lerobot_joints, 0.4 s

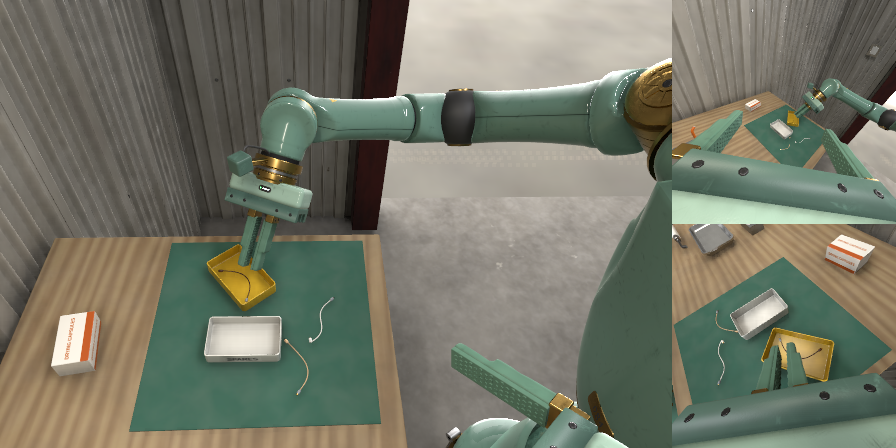R joints 55 43 -35 84 -118 85 -70, 602 -228 50, 29 63 -72, 91 -41 0, 10. L joints 58 48 -25 143 84 -76 -134, 450 99 300, 62 -73 -29, -77 -63 -5, 110. Torso joints 274. Camera 518 226 633, -5 -67 -74, -100 4 3
{"right_j1.pos": 54.9, "right_j2.pos": 42.8, "right_j3.pos": -35.2, "right_j4.pos": 84.3, "right_j5.pos": -118.5, "right_j6.pos": 85.5, "right_j7.pos": -70.2, "right_grip.pos": 9, "left_j1.pos": 58.3, "left_j2.pos": 48.1, "left_j3.pos": -25.0, "left_j4.pos": 143.3, "left_j5.pos": 84.2, "left_j6.pos": -75.6, "left_j7.pos": -134.4, "left_grip.pos": 100, "t1.pos": 273.7}

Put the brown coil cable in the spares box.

{"right_j1.pos": 52.5, "right_j2.pos": 38.8, "right_j3.pos": -35.7, "right_j4.pos": 81.5, "right_j5.pos": -118.7, "right_j6.pos": 80.6, "right_j7.pos": -70.7, "right_grip.pos": 9, "left_j1.pos": 58.3, "left_j2.pos": 48.0, "left_j3.pos": -25.0, "left_j4.pos": 143.3, "left_j5.pos": 84.2, "left_j6.pos": -75.6, "left_j7.pos": -134.4, "left_grip.pos": 100, "t1.pos": 273.7}
